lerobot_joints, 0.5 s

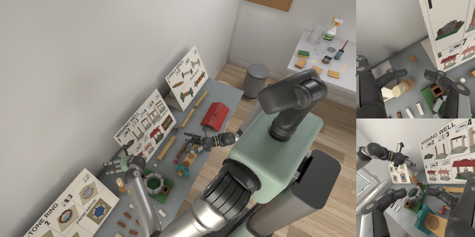R joints 32 48 -108 114 46 -2 152, 396 -1 222, 64 75 -13, 63 -62 -47, 33, tips 0 -26 129, 23 102 129, 0 25 131, -23 103 129. L joints 13 40 -24 104 -40 -55 141, 603 274 177, 61 -1 -79, -33 -91 -25, 32, tips 0 26 129, 23 -100 131, 0 -24 131, -23 -103 129. Torso joints 903. Base. Camera 53 486 1295, 38 -45 -81, -76 -65 1
{"right_j1.pos": 31.8, "right_j2.pos": 47.9, "right_j3.pos": -107.9, "right_j4.pos": 114.5, "right_j5.pos": 45.6, "right_j6.pos": -2.2, "right_j7.pos": 151.5, "right_grip.pos": 27, "right_thumb_x.pos": 0.0, "right_thumb_y.pos": -26.5, "right_thumb_z.pos": 129.2, "right_index_x.pos": 23.0, "right_index_y.pos": 102.3, "right_index_z.pos": 129.4, "right_middle_x.pos": 0.0, "right_middle_y.pos": 24.6, "right_middle_z.pos": 130.9, "right_ring_x.pos": -23.0, "right_ring_y.pos": 102.5, "right_ring_z.pos": 129.3, "left_j1.pos": 13.0, "left_j2.pos": 40.0, "left_j3.pos": -24.3, "left_j4.pos": 103.7, "left_j5.pos": -39.5, "left_j6.pos": -55.1, "left_j7.pos": 141.1, "left_grip.pos": 25, "left_thumb_x.pos": 0.0, "left_thumb_y.pos": 25.9, "left_thumb_z.pos": 128.7, "left_index_x.pos": 23.0, "left_index_y.pos": -100.4, "left_index_z.pos": 131.2, "left_middle_x.pos": 0.0, "left_middle_y.pos": -23.9, "left_middle_z.pos": 130.9, "left_ring_x.pos": -23.0, "left_ring_y.pos": -102.5, "left_ring_z.pos": 129.1, "t1.pos": 902.7, "forward.pos": 0.0, "left.pos": 0.0, "turn_left.pos": 0.0}

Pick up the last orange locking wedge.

{"right_j1.pos": 31.7, "right_j2.pos": 47.8, "right_j3.pos": -108.0, "right_j4.pos": 114.3, "right_j5.pos": 45.6, "right_j6.pos": -2.1, "right_j7.pos": 151.6, "right_grip.pos": 27, "right_thumb_x.pos": 0.0, "right_thumb_y.pos": -26.8, "right_thumb_z.pos": 129.2, "right_index_x.pos": 23.0, "right_index_y.pos": 102.4, "right_index_z.pos": 129.3, "right_middle_x.pos": 0.0, "right_middle_y.pos": 24.7, "right_middle_z.pos": 130.8, "right_ring_x.pos": -23.0, "right_ring_y.pos": 102.5, "right_ring_z.pos": 129.3, "left_j1.pos": 11.8, "left_j2.pos": 36.8, "left_j3.pos": -21.6, "left_j4.pos": 101.7, "left_j5.pos": -31.7, "left_j6.pos": -57.6, "left_j7.pos": 148.7, "left_grip.pos": 26, "left_thumb_x.pos": 0.0, "left_thumb_y.pos": 26.2, "left_thumb_z.pos": 129.0, "left_index_x.pos": 23.0, "left_index_y.pos": -103.6, "left_index_z.pos": 128.0, "left_middle_x.pos": 0.0, "left_middle_y.pos": -23.9, "left_middle_z.pos": 130.8, "left_ring_x.pos": -23.0, "left_ring_y.pos": -101.9, "left_ring_z.pos": 129.9, "t1.pos": 903.7, "forward.pos": -0.1, "left.pos": -0.1, "turn_left.pos": 0.0}
